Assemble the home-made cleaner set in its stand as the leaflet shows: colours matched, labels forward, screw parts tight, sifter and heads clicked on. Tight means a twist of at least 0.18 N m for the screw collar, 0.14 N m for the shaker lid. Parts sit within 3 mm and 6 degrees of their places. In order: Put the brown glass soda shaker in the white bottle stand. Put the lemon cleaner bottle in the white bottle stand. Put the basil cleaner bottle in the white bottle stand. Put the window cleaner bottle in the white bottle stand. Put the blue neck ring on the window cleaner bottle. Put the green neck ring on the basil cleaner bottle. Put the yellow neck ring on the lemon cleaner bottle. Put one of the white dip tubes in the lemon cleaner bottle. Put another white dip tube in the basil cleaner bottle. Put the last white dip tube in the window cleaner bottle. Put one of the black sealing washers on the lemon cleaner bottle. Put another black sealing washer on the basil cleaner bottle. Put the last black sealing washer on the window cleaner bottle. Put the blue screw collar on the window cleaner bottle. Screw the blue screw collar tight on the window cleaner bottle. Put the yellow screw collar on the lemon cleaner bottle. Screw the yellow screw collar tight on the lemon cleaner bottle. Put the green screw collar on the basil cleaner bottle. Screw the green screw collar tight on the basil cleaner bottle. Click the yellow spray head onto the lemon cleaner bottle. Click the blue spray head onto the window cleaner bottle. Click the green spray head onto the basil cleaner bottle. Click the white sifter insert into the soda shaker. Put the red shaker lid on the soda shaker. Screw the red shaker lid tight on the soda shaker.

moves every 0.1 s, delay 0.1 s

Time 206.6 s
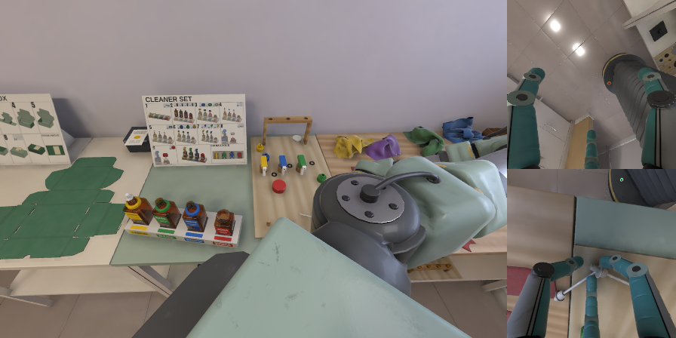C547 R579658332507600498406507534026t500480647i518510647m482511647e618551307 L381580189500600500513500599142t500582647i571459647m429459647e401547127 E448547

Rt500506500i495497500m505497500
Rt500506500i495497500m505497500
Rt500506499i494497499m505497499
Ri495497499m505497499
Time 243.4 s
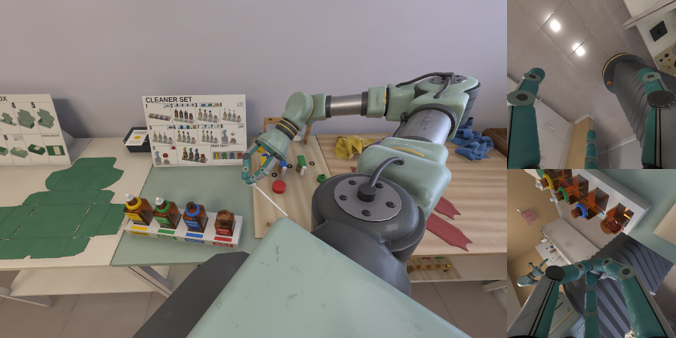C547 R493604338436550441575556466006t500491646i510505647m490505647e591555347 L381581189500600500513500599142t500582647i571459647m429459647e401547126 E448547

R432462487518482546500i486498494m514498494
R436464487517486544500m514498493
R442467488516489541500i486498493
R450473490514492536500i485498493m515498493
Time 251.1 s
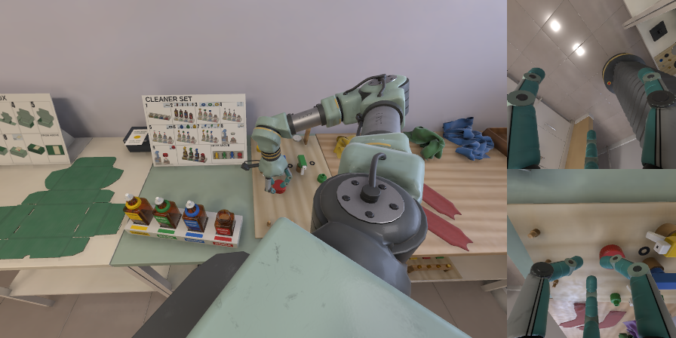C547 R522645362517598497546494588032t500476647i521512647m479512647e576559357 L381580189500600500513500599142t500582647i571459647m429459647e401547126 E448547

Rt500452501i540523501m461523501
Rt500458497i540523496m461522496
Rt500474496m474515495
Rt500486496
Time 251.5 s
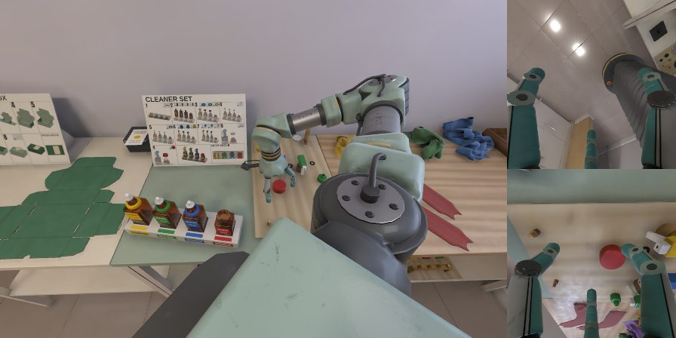C547 R522645362517598497546494588130t500426649i563536649m438536649e576559357 L381580189500600500513500599142t500582647i571459647m429459647e401547126 E448547

hold
hold
hold
R502487501t500501500
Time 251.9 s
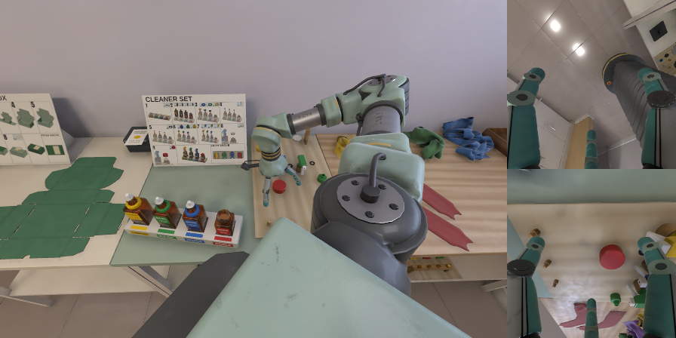C547 R522645362517598497546494588142t500417646i571541647m430541647e576559357 L381580189500600500513500599142t500582647i571459647m429459647e401547126 E448547

R506476504t500501500
R515474515m499500500
R525482525
R530498531
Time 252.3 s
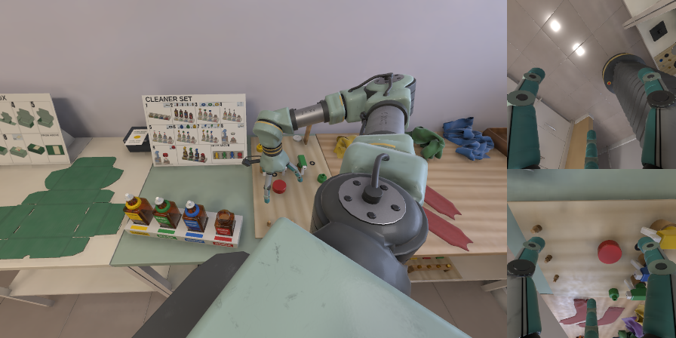C547 R524640365517598497546494588142t500418646i571541647m429541647e581558354 L381580189500600500513500599142t500582647i571459647m429459647e401547126 E448547

R528510530m501500500
R521520522
R513523513
R507520506
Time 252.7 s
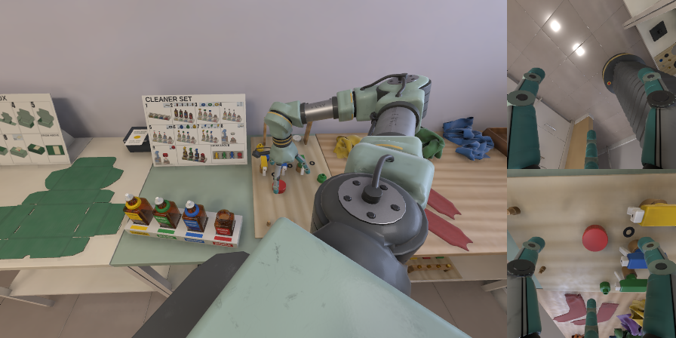C547 R532643374517598497547495588142t500418646i571541647m430541647e582558353 L381580189500600500513500599142t500582647i571459647m429459647e401547126 E448547

R503515501
R501509500
hold
hold
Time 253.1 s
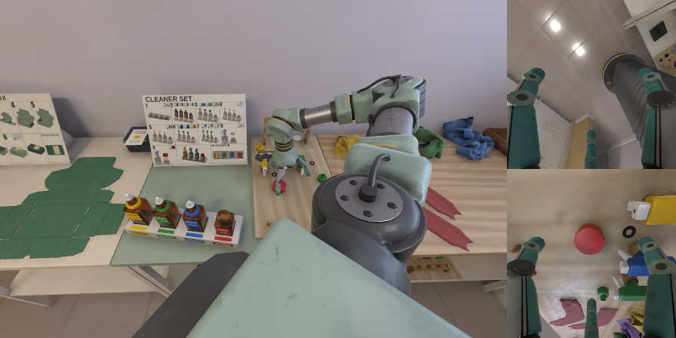C547 R533648375517598497547494588142t500418646i571541647m430541647e582558353 L381580189500600500513500599142t500582647i571459647m429459647e401547126 E448547

R501499499
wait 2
R502506499
R503514498
R505521498
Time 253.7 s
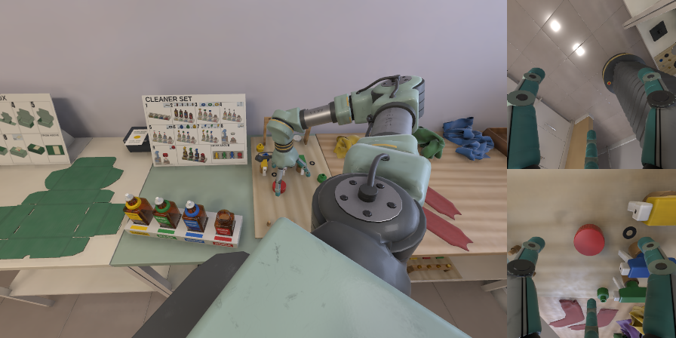C547 R533649375517598497546494588142t500418646i571541647m430541647e581559354 L381580189500600500513500599142t500582647i571459647m429459647e401547126 E448547

R505523498
R505522498
R503519498
R502512499
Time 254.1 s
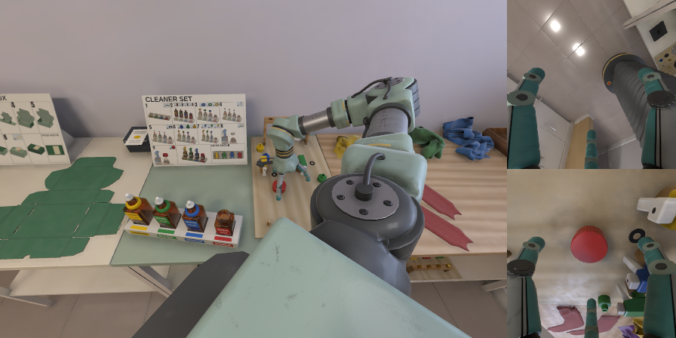C547 R534656374517598497546494588142t500418646i571541647m430541647e579560355 L381580189500600500513500599142t500582647i571459647m429459647e401547126 E448547

R501506499
hold
R500499498
R496499494
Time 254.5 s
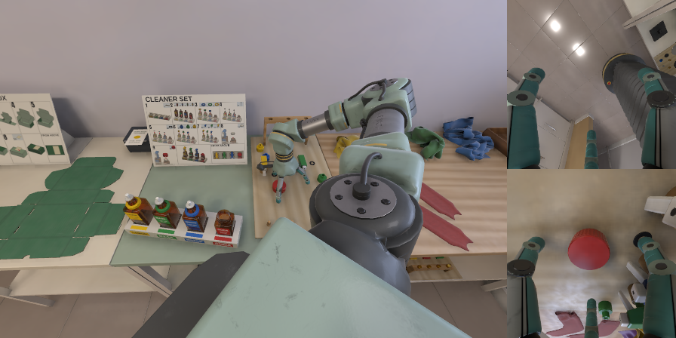C547 R535659374517598498547494588142t500418646i571541647m430541647e579561355 L381580189500600500513500599142t500582647i571459647m429459647e401547126 E448547

R492499488i500499500
R486499481
R483499476
R480499473
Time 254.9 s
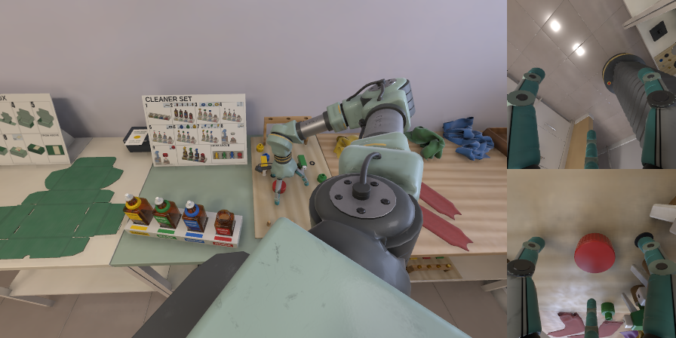C547 R532659371517598498546494588142t500418646i571541646m430541647e577561356 L381580189500600500513500599142t500582647i571459647m429459647e401547126 E448547

R479499472
R479499473
R479499473
R479499473
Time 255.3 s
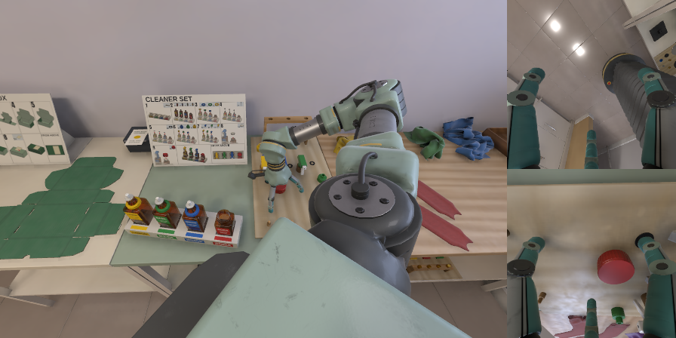C547 R525659362517598498546494588142t500418646i571541646m430541647e573563358 L381580189500600500513500599142t500582647i571459647m429459647e401547126 E448547

R480499473
R482499475i499499501
R485499479
R490499485
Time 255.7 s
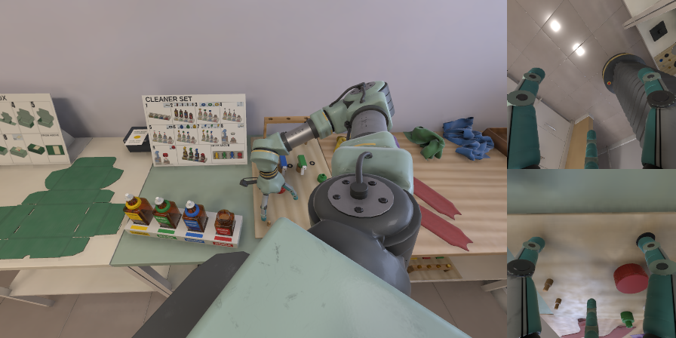C547 R519659354517598498547494588142t500418646i571541646m430541647e569565360 L381580189500600500513500599142t500582647i571459647m429459647e401547126 E448547

hold
hold
hold
hold
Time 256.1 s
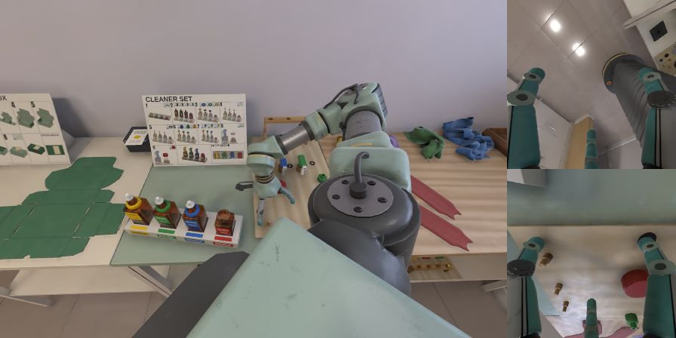C547 R517659351517599498547494588142t500418646i571542647m430541647e567565360 L381580189500600500513500599142t500582647i571459647m429459647e401547126 E448547

Ri499498500
R501497500t500501500m500499500
R500485500t500505502i494496502m505497502
R499473502500501500500t500510503i488493504m512493504
R497467507501504502500t500517504i479488506m522488505
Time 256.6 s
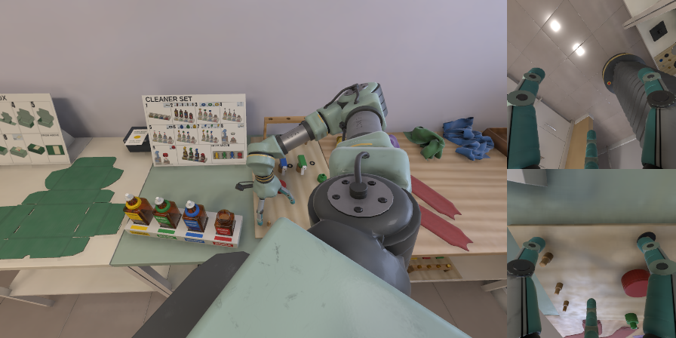C547 R517657351517598498546494588141t500421647i568539647m432539648e569564360 L381580189500600500513500599142t500582647i571459647m429459647e401547126 E448547

R495471513502508503500t500517503i479488504m521488504
R493482517502512505500t500499497i503502496m496502496
R491493519502514505500t500499496i505503495m495503495
R490501520502514505500t500501496i505503495m495503495
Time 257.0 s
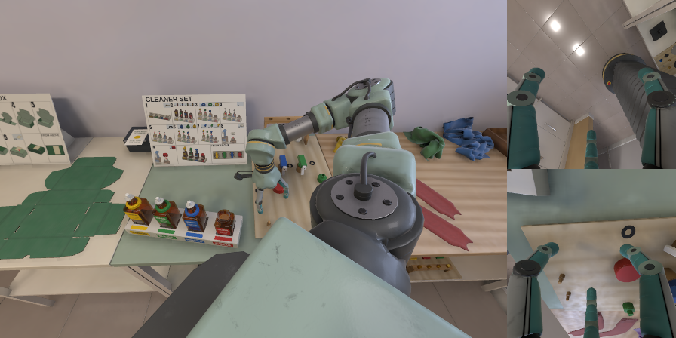C547 R515649356513599498554494584111t500433649i553531650m446531650e571562359 L381580189500600500513500599142t500582647i571459647m429459647e401547126 E448547

R491506521502514505500t500510499i496497498m504498498
R490508521503514505500t500513500i492495499m508495499
R491509520502514506500t500512500i490494500m509494500
R491510520502514506500t500507500i490494500m510494500
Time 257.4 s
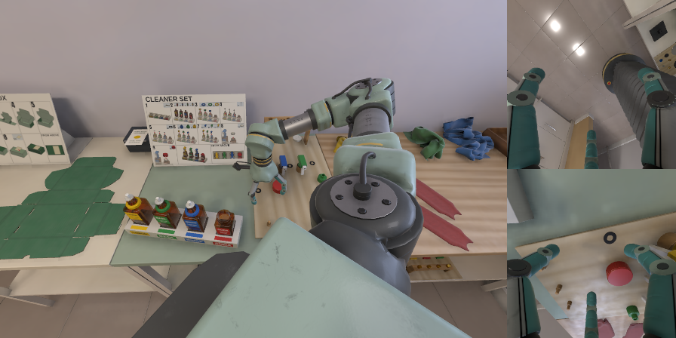C547 R511651362508600498567496574100t500444647i551529647m449529647e571562359 L381580189500600500513500599142t500582647i571459647m429459647e401547126 E448547

R491510519502513506500t500503500i490494500m510494500
R492508517502512505500t500503500i490494497m510494497
R493506514501510504500t500505500i490494493m510494493e494500503
Rt500508499i490494489m510494489
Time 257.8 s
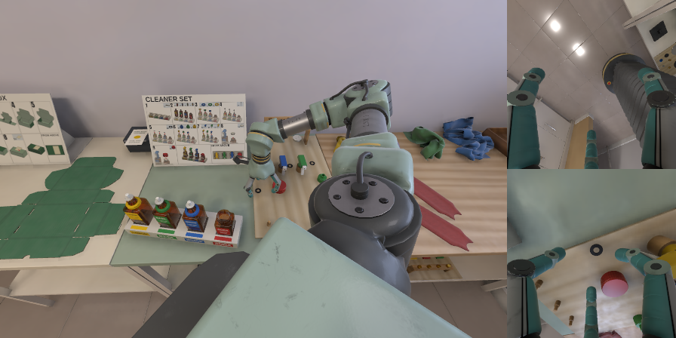C547 R508654368502600499577499564077t500450647i538522645m462522645e569563360 L381580189500600500513500599142t500582647i571459647m429459647e401547126 E448547

R499501505t500511493i489494489m511494489
Rt500512490i490495493m510495493
R501499500t500512487i495498496m505497496
Rt500511492
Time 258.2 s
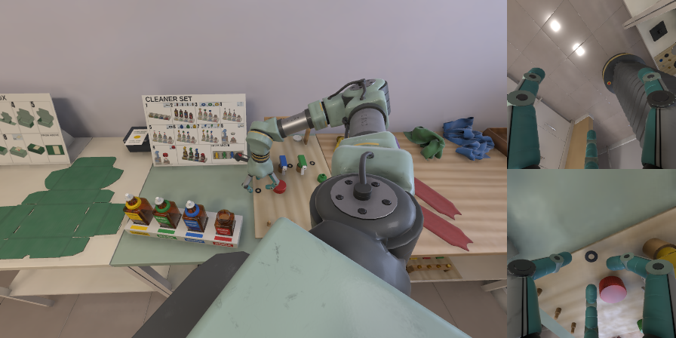C547 R507655370500600499580500561048t500463639i525515634m474515634e569563360 L381580188500600500513500599142t500582647i571459647m429459647e401547126 E448547

Rt500508496i498498499m503498499
Rt500505499i498498500
Rt500499503i496497498m504498498
Rt500500501i490494495m510495495
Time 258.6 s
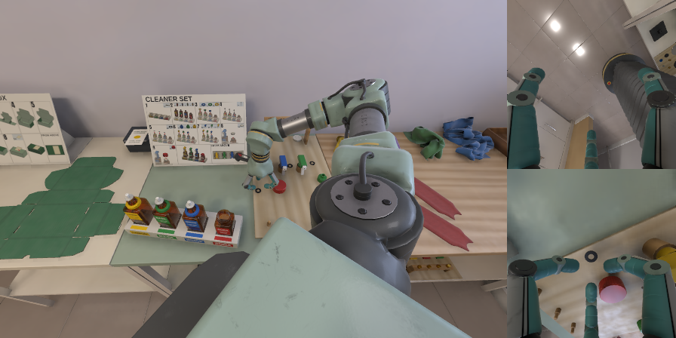C547 R507655370500600499579500561037t500473633i523513632m477513632e569563360 L381580188500600500513500599142t500582647i571459647m429459647e401547126 E448547

Rt500499499i500500501m500500501
R500500499t500504498i502501502m498501502
R499509499t500502499
R498519500
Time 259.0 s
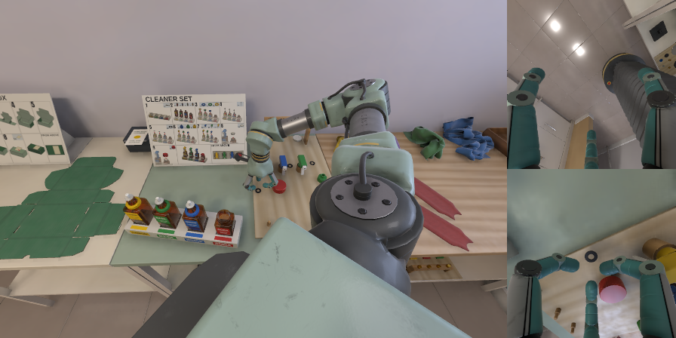C547 R507655370500600499579500561033t500474633i521512632m480512632e568563360 L381580189500600500513500599142t500582647i571459647m429459647e401547126 E448547

R498526500501500500500i501501500
R498527500
R499520499
hold
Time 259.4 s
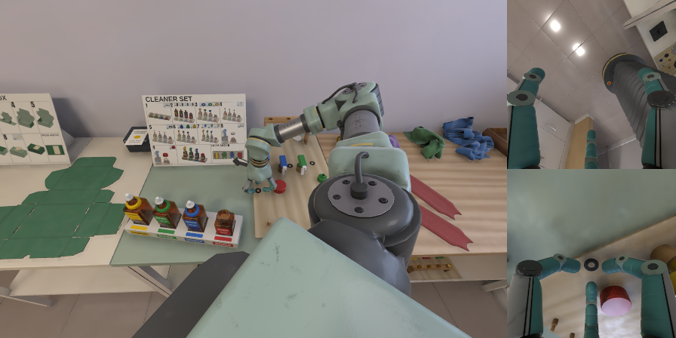C547 R507663370500600500579500561035t500474633i522513632m479512632e565567361 L381580189500600500513500599142t500582647i571459647m429459647e401547126 E448547

R501503499
hold
hold
Rt500504500i497498500m503499500
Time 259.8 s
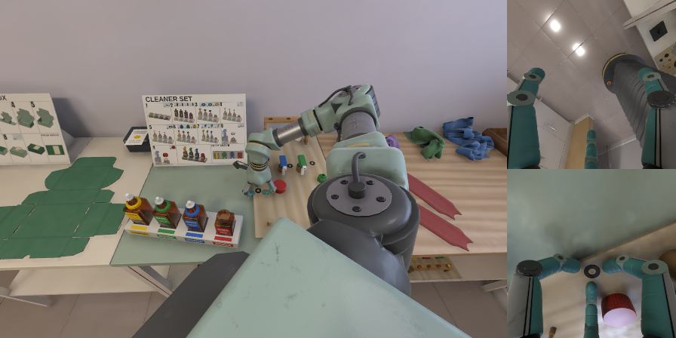C547 R506665370500600500579500561035t500474633i522513632m479512632e565567361 L382580189500600500513500599142t500582647i571459647m429459647e401547126 E448547

Rt500505500i496498500m504498500
Rt500505500i496498500
Rt500504500i496498500m504497500
Rt500503500i496498500m504497500
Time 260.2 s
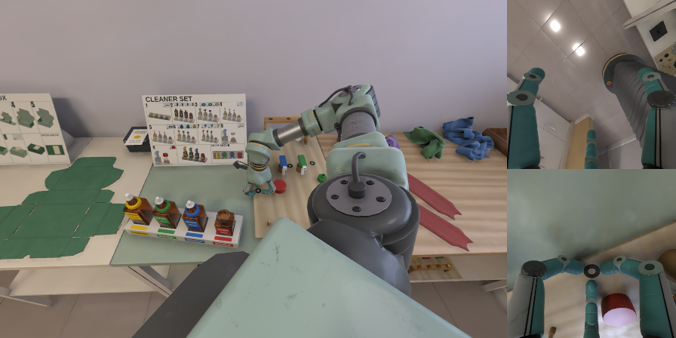C547 R506665370500600500580500561025t500480632i518511632m483510632e565567361 L381580189500600500513500599142t500582647i571459647m429459647e401547126 E448547

Rt500503500i496498500m504498500
Rt500503500i496497500m504498500
Rt500504500i496497500m504498500
Rt500499500i500499500m501500500
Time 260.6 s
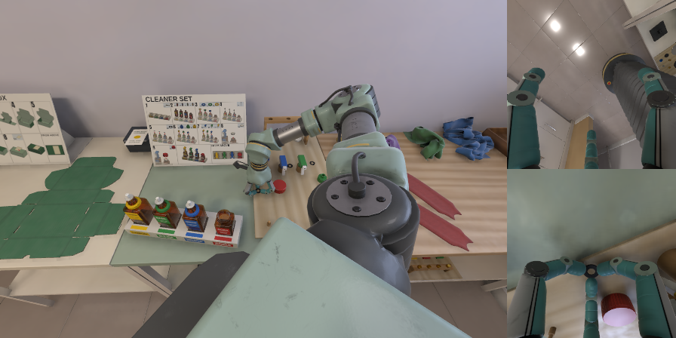C547 R506665370500600500580500561018t500482633i515509633m486508633e565567361 L381580189500600500513500599142t500582647i571459647m429459647e401547126 E448547

R498494499500499500500t500501498i497498497m504498497
R492481497500497500500t500502497i495497496m505497496
R479466493500491501500t500503498i495498497m504498497
R463456487500484501500
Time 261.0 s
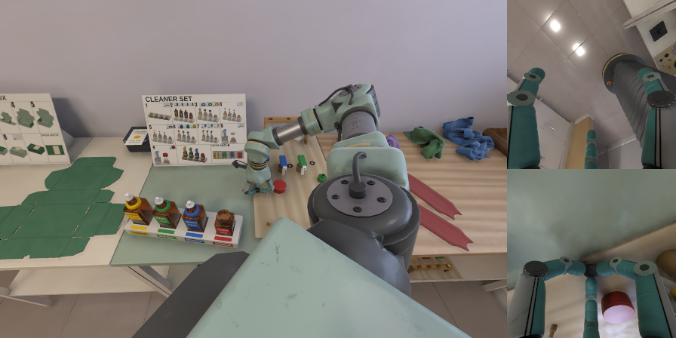C547 R504661369500600500578500563018t500482632i514508632m486508633e564566361 L381580188500600500513500599142t500582647i571459647m429459647e401547126 E448547

R449453481500478500500i496498498
R440452478500474500500m505498497
R436453477500472500500e446488515
R435454477500471500500
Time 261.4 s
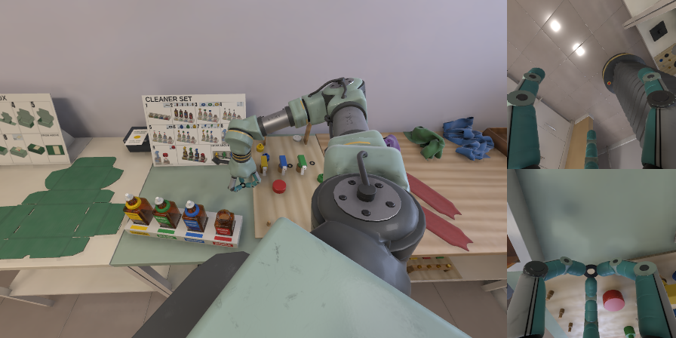C547 R487646363500600500559500581018t500482632i514509632m486508633e554563365 L381580189500600500513500599142t500582647i571459647m429459647e401547126 E448547

R434456476500471500500
R433459476500471500500
R431463475500470500500
R429467475500469500500
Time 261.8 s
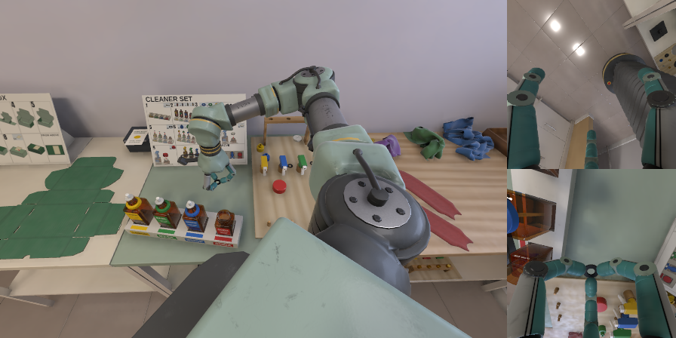C547 R466633356500600500530500595018t500482632i514509632m486508633e533558368 L382580188500600500513500599142t500582647i571459647m429459647e402547126 E448547

R428471474500468500500
R427474474500468500500t500502499i497496498
R426478474500468500500
R427481474500468500500
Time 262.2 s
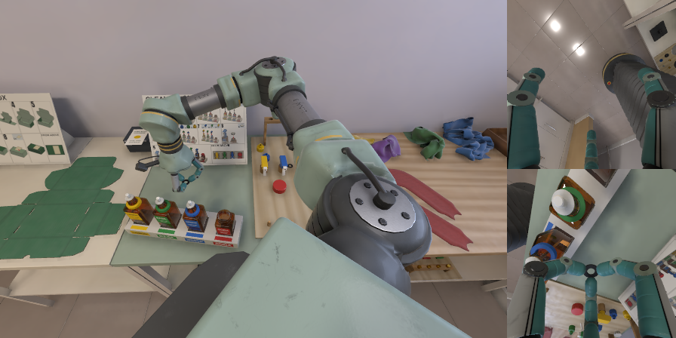C547 R442625348500600500495500600018t500482632i514508633m486507633e510552365 L382580188500600500513500599142t500582647i571459647m429459647e402547126 E448547

R430484474500469501500
R436486476500471501500
R443489479500474501500
R453491483500479501500
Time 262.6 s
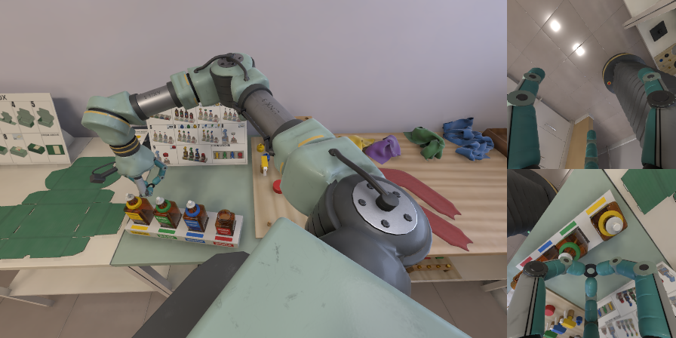C547 R421620340500600500463500593018t500482632i515508633m486507632e489549357 L382580188500600500513500599142t500582647i571459647m429459647e402547126 E448547

R463494487500483501500
R473495491500487501500
R482497494
R491497497500495501500
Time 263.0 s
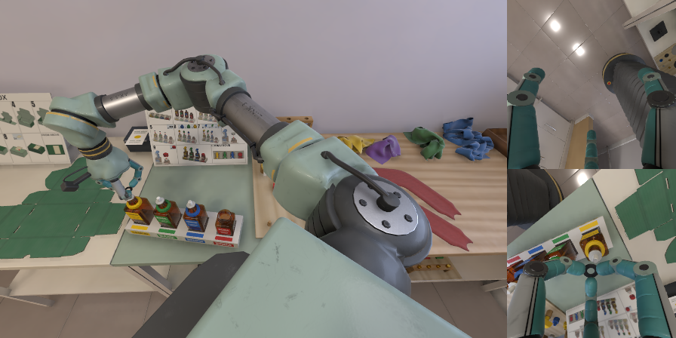C547 R410619336500600500448500586018t500482632i515508633m486507632e479548350 L382580188500600500513500599142t500582647i571459647m429459647e402547126 E448547

hold
hold
R502499500500500500500
R502499500
hold
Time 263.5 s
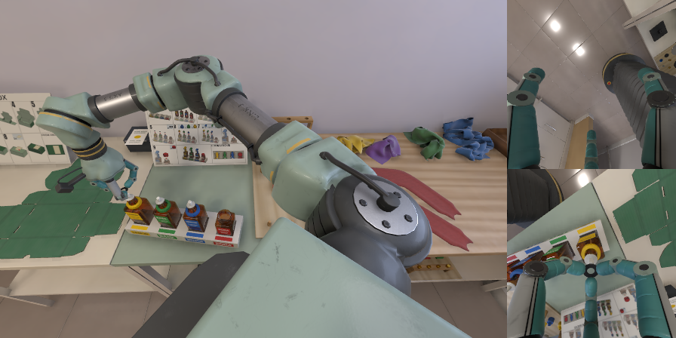C547 R409619336500600500447500585018t500482632i515508633m486507632e478548349 L382580188500600500513500599142t500582647i571459647m429459647e402547126 E448547

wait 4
R502499501
hold
hold
R502500500
R502502500
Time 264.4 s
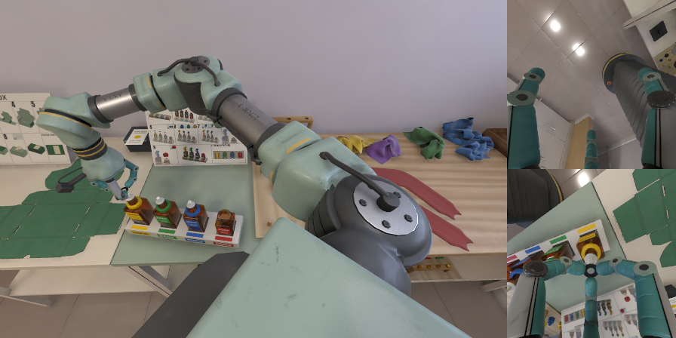C547 R409619336500600500447500585018t500482632i515508633m486507632e478548349 L382580188500600500513500599142t500582647i571459647m429459647e402547126 E448547

R502504500
R502505501
R502506501
R502506501
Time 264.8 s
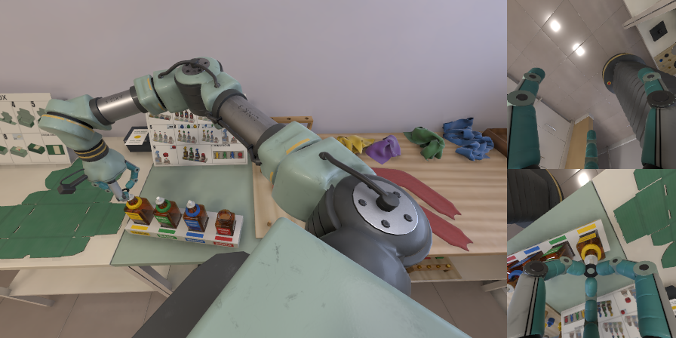C547 R409621336500600500447500585018t500482632i515508633m486507632e478549350 L382580188500600500513500599142t500582647i571459647m429459647e402547126 E448547

R502506500i496497497m504499498
R502506500
R502507500
R502507500
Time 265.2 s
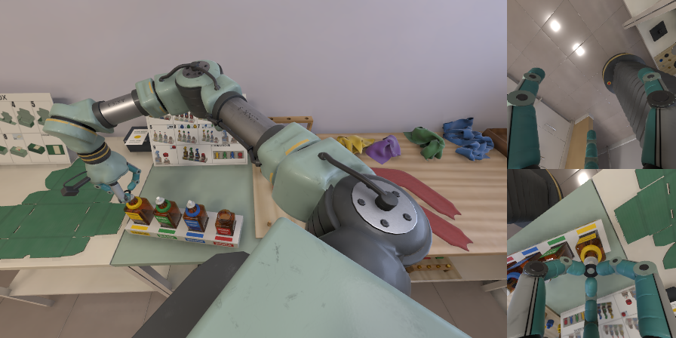C547 R409623336500600500447500585018t500482632i515508633m486507632e478550350 L382580188500600500513500599142t500582647i571459647m429459647e402547126 E448547

R502507500
R502507500
R501506500
R501506500
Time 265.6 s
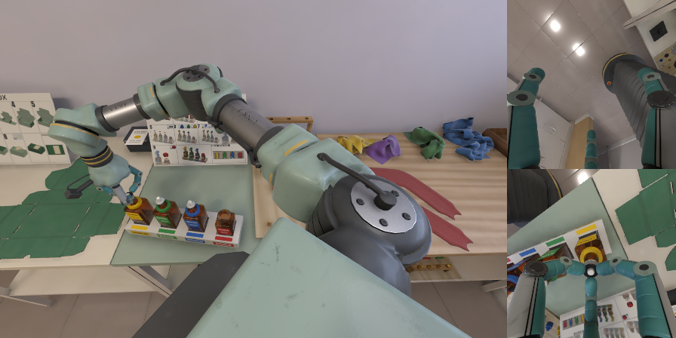C547 R409626336500600500447500585018t500482632i515508633m486507632e478552350 L382580188500600500513500599142t500582647i571459647m429459647e402547126 E448547

R501506500
R502506500
hold
R502499500
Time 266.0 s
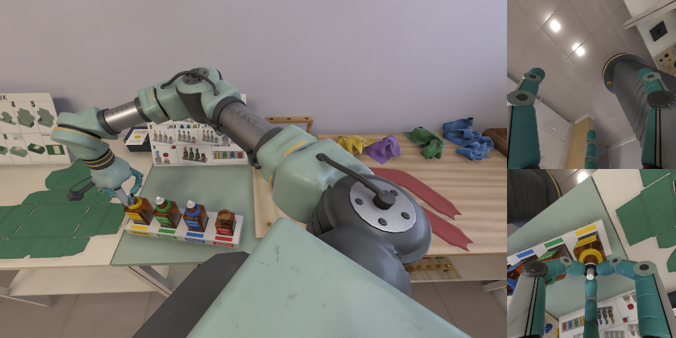C547 R409627336500600500447500585018t500482632i515508632m486507632e477553350 L382580188500600500513500599142t500582647i571459647m429459647e402547126 E448547

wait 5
Rm504500498
Rt500501499i498499499m502500499
Rt500499500i501500500m499500500
Rt500498500i502501500m498501500
Rt500496500i503502500m497502500
Rt500493500i507504500m492505500
Rt500495500i506504500
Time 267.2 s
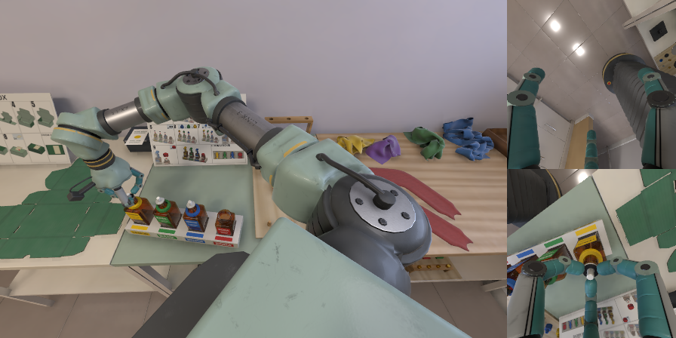C547 R409627336500600500447500585023t500479632i517509632m484509632e477553349 L382580188500600500513500599142t500582647i571459647m429459647e402547126 E448547

Rm495503500
hold
hold
R502498500t500499500i501501500m499501500
R504488501500503500500
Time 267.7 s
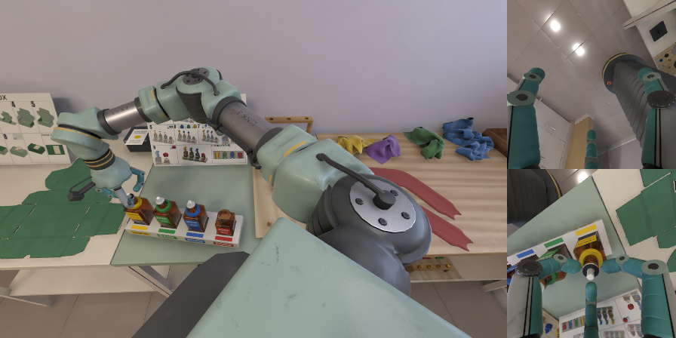C547 R409627336500600500447500585035t500474632i522512632m478512632e477553349 L382580188500600500513500599142t500582647i571459647m429459647e402547126 E448547

R508474502500507500500t500499500i501501500m499501500
R523469508500521499500t500496500i504502500m497502500
R541474514500539499500t500498500i501501500m499501500
R557485521500554498500t500493503i506504503m494504503
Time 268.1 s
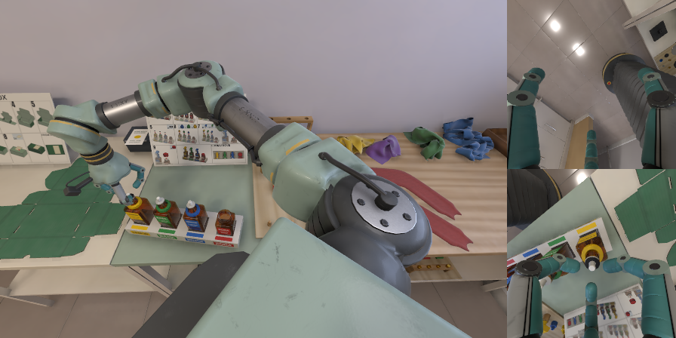C547 R413621338500600500457500590040t500472632i524514632m476514632e483548353 L382580188501600500513500599142t500582647i571459647m429459647e402547126 E448547

R565492524500563498500t500497501i501501500m499501500
R568496525500566497500t500496503i508504506m492504506
R569498524500567497500t500496505i503502502m497502502
R568498524500567497500t500492508i508504509m492505509
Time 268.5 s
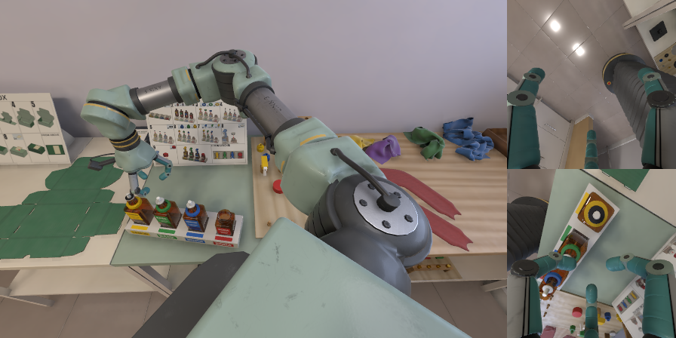C547 R432618345502600499523500597051t500467635i529517636m471517636e501549362 L382580188500600500513500599142t500582647i571459647m429459647e402547126 E448547

R568499524501567497500t500494507i504502504m496502504
R568499524501567496500t500495506i507504509m493504509
R568500525502567496500t500497502i502502502m497501502
R569501525502567495500t500496502i505503504m495503504
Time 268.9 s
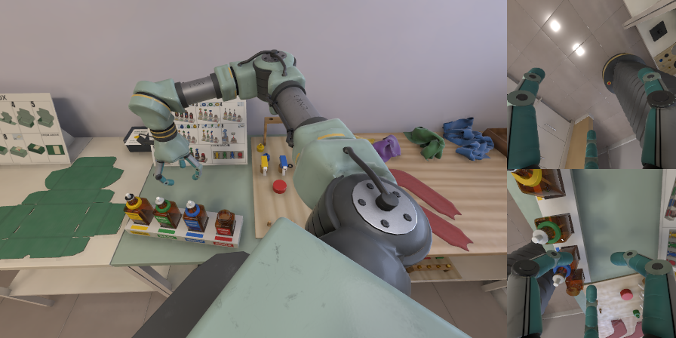C547 R453618353504600498582498557068t500460644i537521644m463521644e522551367 L382580188500600500513500599142t500582647i571459647m429459647e402547126 E448547

R568502525503567495500t500496500i500500499m500500499
R568503524503567495500t500493502i506503502m495503502
R568504524504567495500t500498502i500500501m500500501
R568505524504567495500t500492501i507504501m493504501
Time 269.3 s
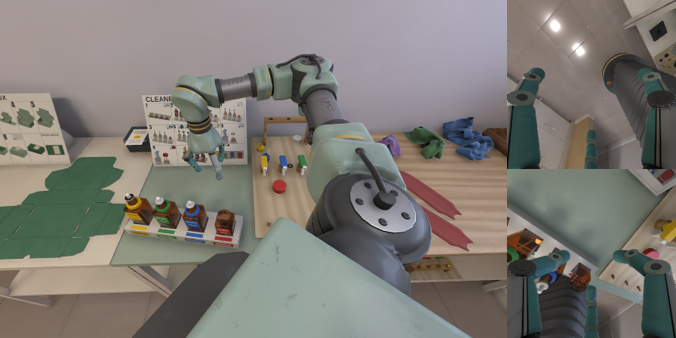C547 R474619361507600496599493487077t500453646i540523646m460523646e543554367 L382580188500600500513500599142t500582647i571459647m429459647e402547126 E448547

R568506524504567495500t500497500i502501500m498501500
R568506524505567495500t500490500i509505500m491505500
R568507523505567494500t500494500i502501500m498501500
R568509524506566494500t500492500i508504500m492505500
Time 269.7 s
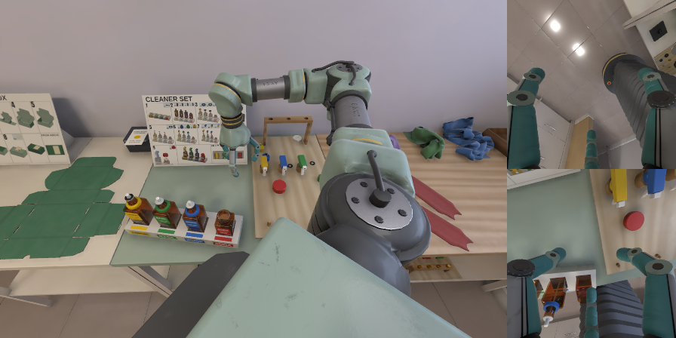C547 R495621369509599495563490423091t500446647i546526646m454526646e562556363 L382580188500600500513500599142t500582647i571459647m429459647e401547126 E448547

R567510524506566494500t500494500i502501500m498501500
R567511524506566494500t500493500i509505500m491505500
R567511524507567494500t500492500i504502500m496502500
R568511524507567493500t500495500i507504500m493504500
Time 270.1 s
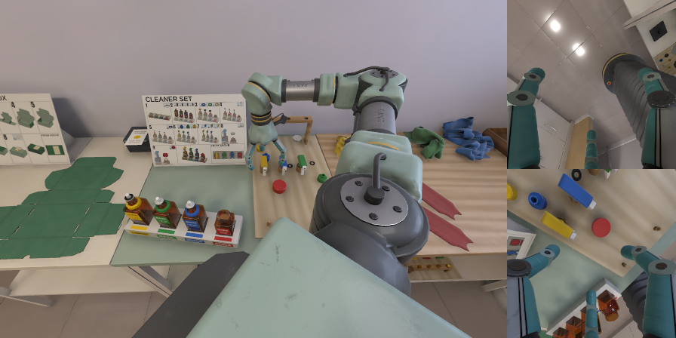C547 R517625377511599494495494400106t500438647i552530647m448530647e577556356 L381580188500600500513500599142t500582647i571459647m429459647e401547126 E448547

R568511524508566493500t500493500i503502500m497502500
R567513523508565493500t500496500i506504500m494504500
R566515523508564493500t500494500
R559522520507558494500t500497500i506504500m494504500
